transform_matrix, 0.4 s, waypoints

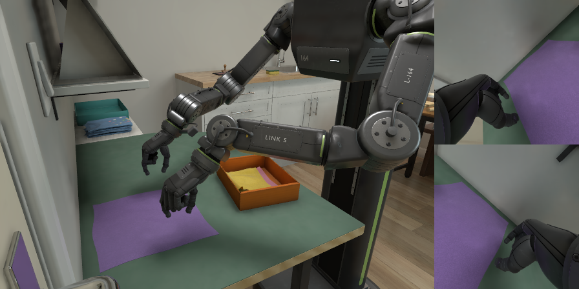R 593 -111 76, 7 0 -100, 100 1 7, 21, tips 12 16 104, 13 62 106, 6 37 62, -8 33 55, -18 32 50. L 591 111 77, 7 0 -100, -100 -1 -7, 20, tips 13 -17 104, 13 -62 105, 5 -36 63, -8 -34 56, -18 -33 50. Base. Camera 719 611 435, -38 -85 -37, -91 41 -1
right matrix: -0.007 0.998 0.067 0.593 1.000 0.007 0.004 -0.111 0.004 0.067 -0.998 0.076; gripper: 0.021; thumb: 0.012 0.016 0.104; index: 0.013 0.062 0.106; middle: 0.006 0.037 0.062; ring: -0.008 0.033 0.055; little: -0.018 0.032 0.050
left matrix: 0.012 -0.997 0.075 0.591 -1.000 -0.012 -0.002 0.111 0.003 -0.075 -0.997 0.077; gripper: 0.020; thumb: 0.013 -0.017 0.104; index: 0.013 -0.062 0.105; middle: 0.005 -0.036 0.063; ring: -0.008 -0.034 0.056; little: -0.018 -0.033 0.050
base: 0.000 0.000 0.000

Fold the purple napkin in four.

right matrix: -0.026 1.000 0.012 0.634 1.000 0.026 0.000 -0.109 0.000 0.012 -1.000 0.033; gripper: 0.020; ring: -0.008 0.034 0.055
left matrix: 0.027 -1.000 0.011 0.629 -1.000 -0.027 -0.001 0.114 0.002 -0.011 -1.000 0.033; thumb: 0.013 -0.016 0.104
